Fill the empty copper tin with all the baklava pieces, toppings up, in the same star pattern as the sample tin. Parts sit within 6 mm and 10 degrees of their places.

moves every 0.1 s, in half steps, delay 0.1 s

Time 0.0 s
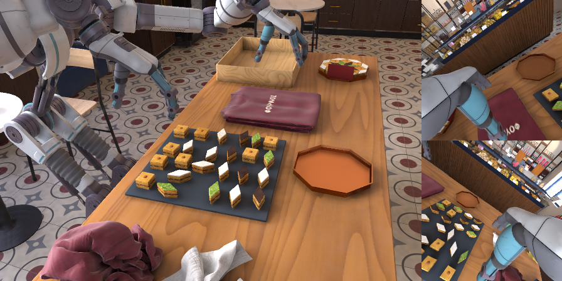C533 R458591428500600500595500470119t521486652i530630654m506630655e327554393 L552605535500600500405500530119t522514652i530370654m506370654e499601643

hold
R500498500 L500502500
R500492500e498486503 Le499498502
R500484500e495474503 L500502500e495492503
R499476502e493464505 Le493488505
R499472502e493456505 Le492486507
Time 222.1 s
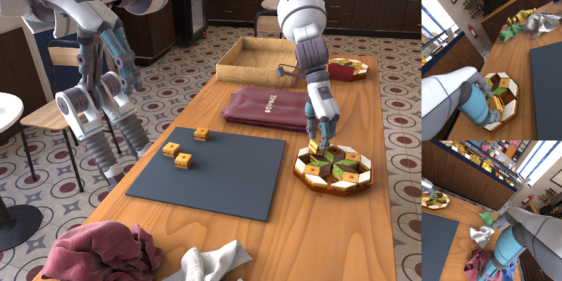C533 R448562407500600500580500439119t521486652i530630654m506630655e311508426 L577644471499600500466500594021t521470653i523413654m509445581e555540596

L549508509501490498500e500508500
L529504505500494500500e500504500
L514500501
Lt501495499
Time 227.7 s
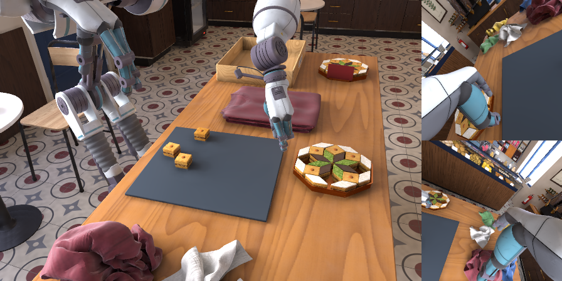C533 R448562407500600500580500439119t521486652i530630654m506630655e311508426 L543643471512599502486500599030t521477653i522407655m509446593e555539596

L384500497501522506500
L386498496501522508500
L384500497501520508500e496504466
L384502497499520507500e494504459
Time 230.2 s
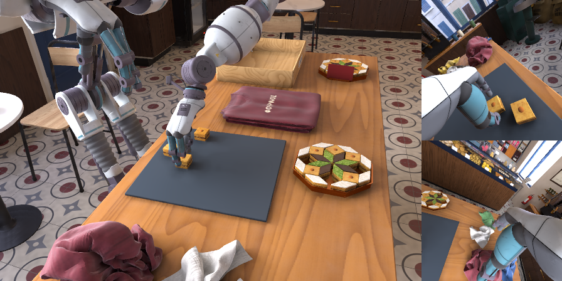C533 R448562407500600500580500439119t521486652i530630654m506630655e311508426 L474652468500600500532500595030t521477653i522407655m509446593e551550570

L500512500
L500504500t500496500i501505500
Lt500497500i501505500
Lt500497500i501505500
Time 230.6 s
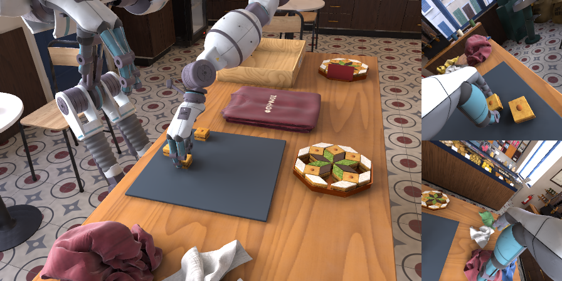C533 R448562407500600500580500439119t521486652i530630654m506630655e311508426 L474655468500600500532500595022t521472653i522412655m509446593e551553570

L500498500t500499500i500502500
L500486500t500496499i500505499m500500497
L500470500t500495499m500501496e500466497
L500452500t501493499i501507499e498448496
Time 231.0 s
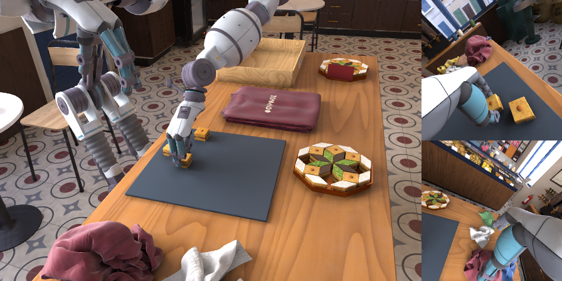C533 R448562407500600500580500439119t521486652i530630654m506630655e311508426 L474654468500600500532500595021t521472653i522414655m509446591e551552570

L503446500m500500496e500448503
L524458496503496500500m500500496
L552478493503490500500m500500496
L580490490500486500500m500500496
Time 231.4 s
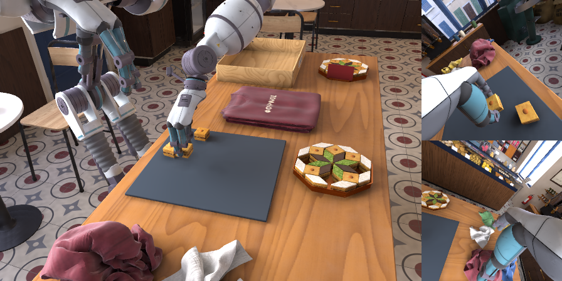C533 R448562407500600500580500439119t521486652i530630654m506630655e311508426 L476645468501600501530499595020t522471653i523414655m509446586e551543571

L598492486500484500500e508482537
L608492484500482500500m500499497e505476532
L613494483500480500500e505476532
L613498483500480500500e504484527
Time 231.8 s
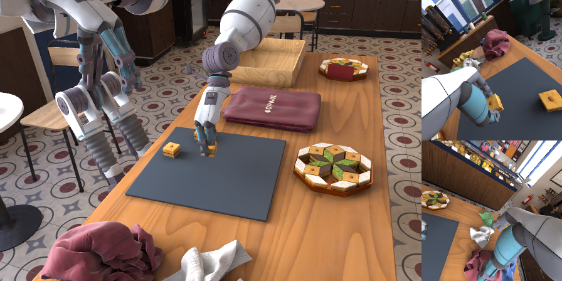C533 R448562407500600500580500439119t521486652i530630654m506630655e311508426 L494643465500600500520499598021t522471653i523414655m509446583e552539578

L615500484501482498500e504488524
L616500483501482498500e502490514
L616500483500480500500e502490514
L615504484500480500500e501496506
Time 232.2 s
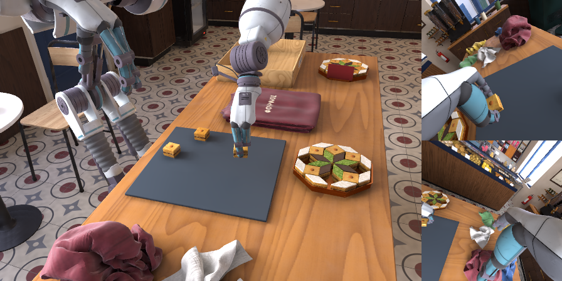C533 R448562407500600500580500439119t521486652i530630654m506630655e311507426 L520642461500600501505499600021t522471653i523414655m509445582e553535582

L615500484500482500500e501498506
L613502483501482498500e500502503
L613502483500482497500e501510498
L613502483500480497500e501512496
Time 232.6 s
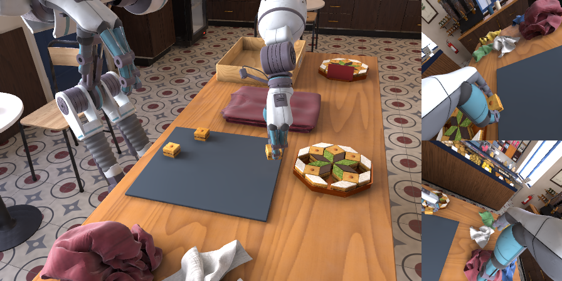C533 R448562407500600500580500439119t521486652i530630654m506630655e311507426 L543643458499600501492499600021t522471653i523414655m509445582e553535583

L616502483498480499500e501516493
L615500482498482499500e499516489
L615504484500482500500
L613508483501480498500
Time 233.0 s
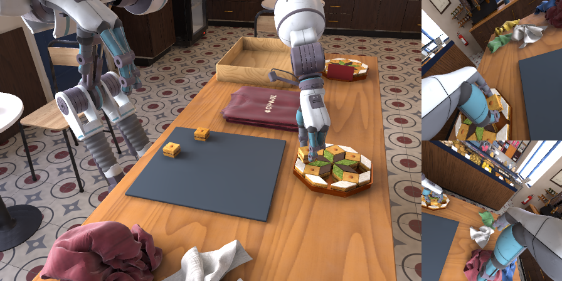C533 R448562407500600500580500439119t521486652i530630654m506630655e311507426 L567643455499600500479499598021t522471653i523414655m509445582e553538582

L613510483501480498500
L606510483500482497500e495532468
L599510485498482499500e493528467
L574510488500484497500
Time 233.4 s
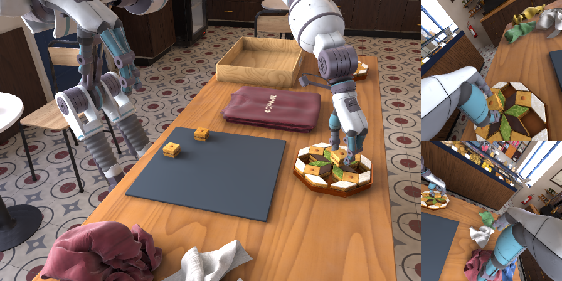C533 R448562407500600500580500439119t521486652i530630654m506630655e311507426 L589644452499600501466499594021t522471653i523414655m509445582e553546577

L552508490500488497500
L528504494500494497500
L514504498
L506500499
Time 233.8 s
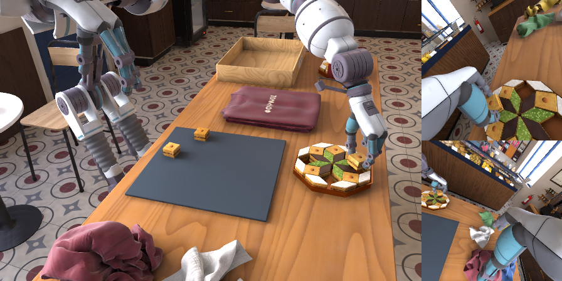C533 R448562407500600500580500439119t521486652i530630654m506630655e311508426 L599646451499600501460499592021t522471653i523414655m509445582e551550572

L501500498498498499500
hold
hold
hold
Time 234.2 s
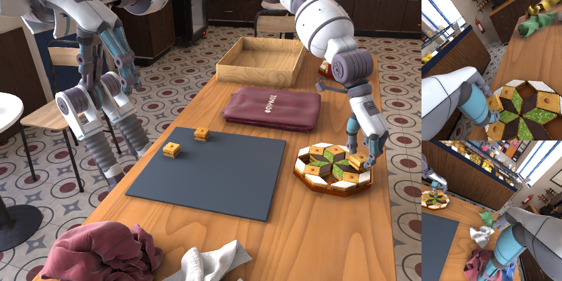C533 R448562407500600500580500439119t521486652i530630654m506630655e311508426 L600646450500600500459500591021t522471653i523414655m509445582e551550572

L502500497500498500500
L505502497500494500500
L504508498
L503514500
L500516500
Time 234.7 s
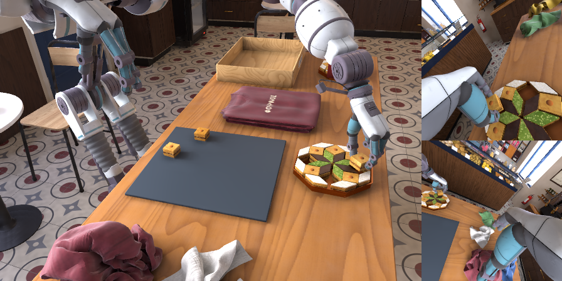C533 R448562407500600500580500439119t521486652i530630654m506630655e311508426 L600647450500600500457500590021t522471653i523414655m509445582e551550571

L500514500t500495499i500505499m500500499
Lt500498500i500502500
Lt500501500i500499500m500500501
Lm500500501
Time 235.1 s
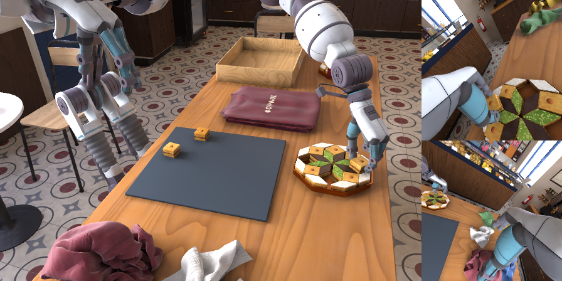C533 R448562407500600500580500439119t521486652i530630654m506630655e311508426 L601649450500600500457500590021t522471653i522414655m509445581e551552571

Lt500501500i500499500
Lt500501500i500499500
Lt500503500i500497500
Lt500504500i499495500m500500503
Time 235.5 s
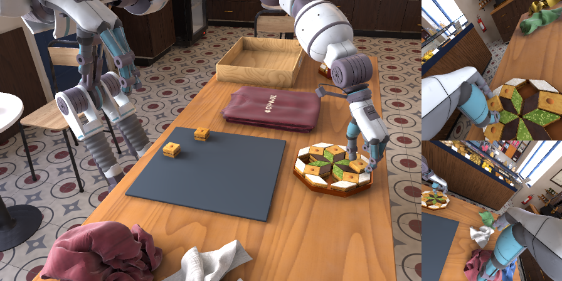C533 R448562407500600500580500439119t521486652i530630654m506630655e311508426 L600649450500600500457500590023t521473653i522413655m509445582e551552571

Lt500502500m500501506
Li499498499m500500507
Lm500500507
Li500501500
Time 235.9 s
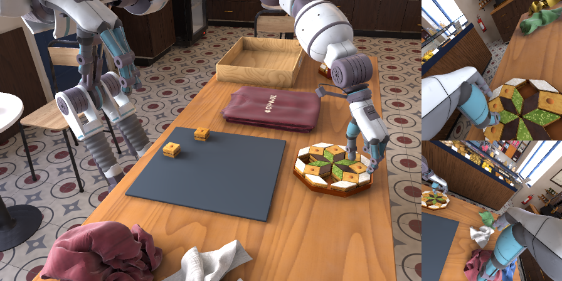C533 R448562407500600500580500439119t521486652i530630654m506630655e311508426 L600649450500600500457500590028t521476653i522408655m509446587e551552571

Lm499500503
hold
Lm500500501
L500498500m500500501
L500488500
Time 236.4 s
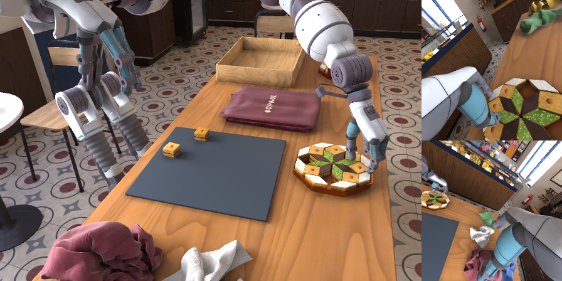C533 R448562407500600500580500439119t521486652i530630654m506630655e311508426 L600649450500600500457500590028t521475653i522409655m508446592e551552571

L497478500t500501500i500499500
L478476511500504500500e505470519
L456482523500510500500e509464533
L431484535500516500500t500501500e511460550
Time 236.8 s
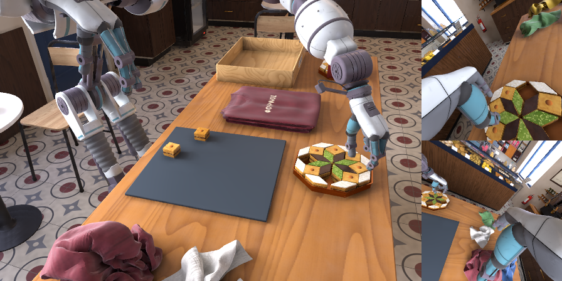C533 R448562407500600500580500439119t521486652i530630654m506630655e311508426 L599646451500600500457500590028t521476653i522408655m508446593e551549572

L414486544500520500500e512462558
L404486549500520500500e511464563
L399490552500522500500e508466563
L396494553500522503500e506472556
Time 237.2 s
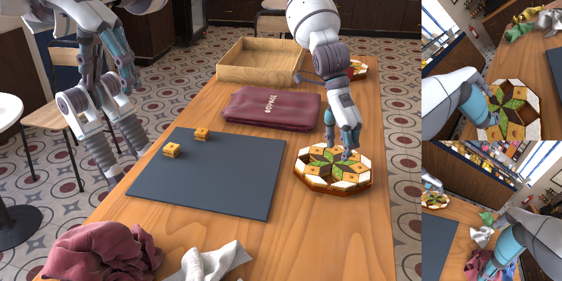C533 R448562407500600500580500439119t521486652i530630654m506630655e311508426 L583643459501600500469500595029t521476653i522408655m508446593e554541583

L395496552500522503500e504476552
L395500552502520501500e504484549
L395500554502520501500e505504558
L396498553500520503500e506520563
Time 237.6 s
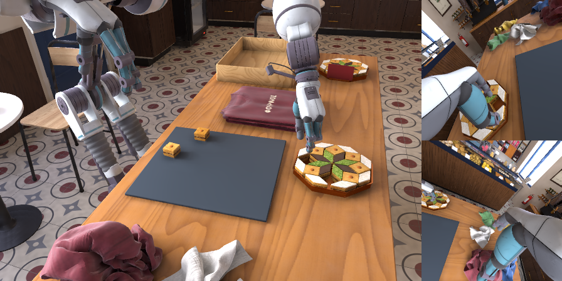C533 R448563407500600500580500439119t521486652i530630654m506630655e311508426 L562643469501600500483501599029t521477653i522408655m508446593e555535595

L396500553500522503500
L393502553502522501500
L395500552502522501500e500500536
L395500552502520501500e499498533
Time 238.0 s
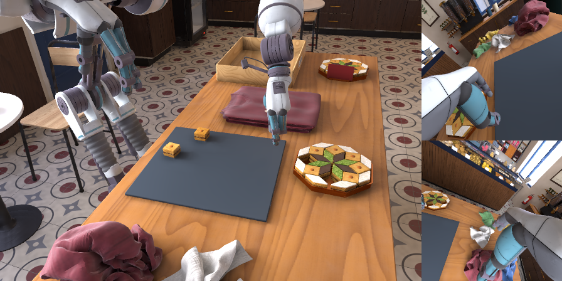C533 R448562407500600500580500439119t521486652i530630654m506630655e311508426 L540643480501600500498500600029t521477653i522408655m508446593e555538606

L395500552500520503500e499500527
L396504553500522503500e498508524
L396504553502522501500e499508520
L396506553502520501500e501510518
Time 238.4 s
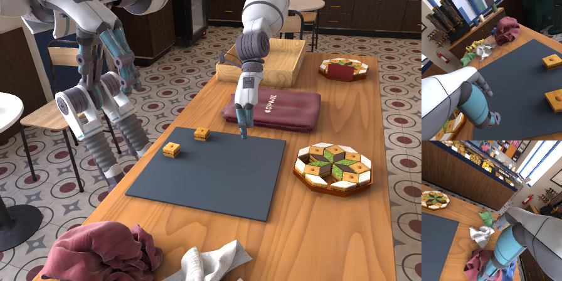C533 R448562407500600500580500439119t521486652i530630654m506630655e311508426 L518643490501600500512500599029t521477653i522408655m508446593e555539613

L398508551502520501500e502514514
L403512548500522503500e501518508
L412512542499520502500e500516500
L433512533500516500500e501512496
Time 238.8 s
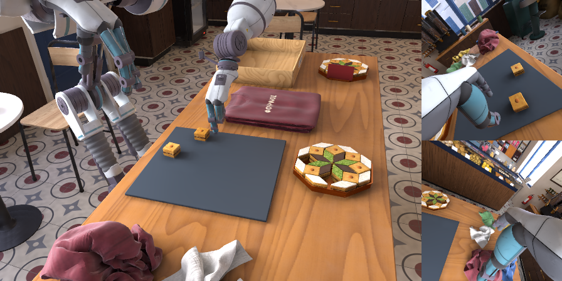C533 R448562407500600500580500439119t521486652i530630654m506630655e311508426 L498644501501600500527500596029t521477653i522408655m508446593e555543616

L453510524502512501500
L473508514502508501500
L487506507
hold
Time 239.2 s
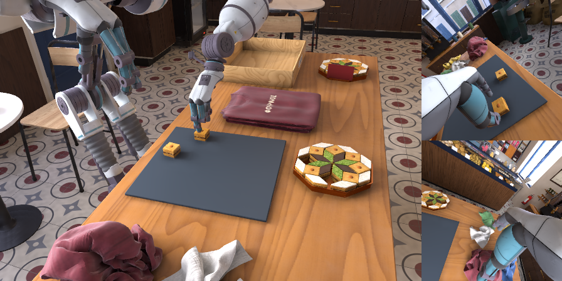C533 R448562407500600500580500439119t521486652i530630654m506630655e311507426 L487647506501600500535500594029t521477653i522408655m508446593e555545615

L497498500
hold
L500500500
hold
